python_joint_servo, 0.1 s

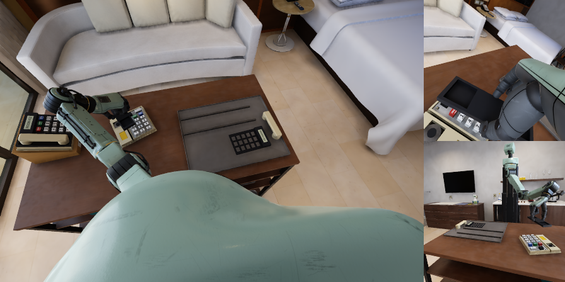R joints -28 43 66 -42 -103 92, 740 195 979, 17 1 -98, 31 -95 5, 34, tips 20 19 148, 19 91 150, 8 54 76, -14 51 68. Torso joints 683. Base. Head -20 60. Camera 93 -22 1646, 46 -17 -87, -35 -94 0
arm.servo_j([-0.495, 0.745, 1.146, -0.731, -1.793, 1.598])
arm.gripper.move(0.034)
arm.move_thumb(0.020, 0.019, 0.148)
arm.move_index(0.019, 0.091, 0.150)
arm.move_middle(0.008, 0.054, 0.076)
arm.move_ring(-0.014, 0.051, 0.068)
torso.move(0.683)
base.move(0.000, 0.000, 0.000)
head.move(-0.353, 1.055)

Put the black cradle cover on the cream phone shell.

arm.servo_j([-0.523, 0.844, 0.959, -0.721, -1.769, 1.717])
arm.gripper.move(0.019)
arm.move_thumb(0.020, 0.033, 0.146)
arm.move_index(0.021, 0.078, 0.148)
arm.move_middle(0.008, 0.053, 0.076)
arm.move_ring(-0.014, 0.052, 0.068)
